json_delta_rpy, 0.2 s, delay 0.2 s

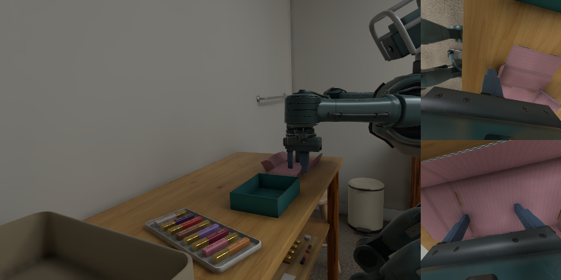R 456 -103 794, 1 0 -100, 5 100 0, 100. L 368 100 823, 0 0 -100, 100 -7 0, 0. Base. Camera 151 1135 1113, 50 -85 -15, -86 -50 -7

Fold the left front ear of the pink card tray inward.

{"left": {"position": {"x": 21.0, "y": -23.5, "z": 5.4}}}
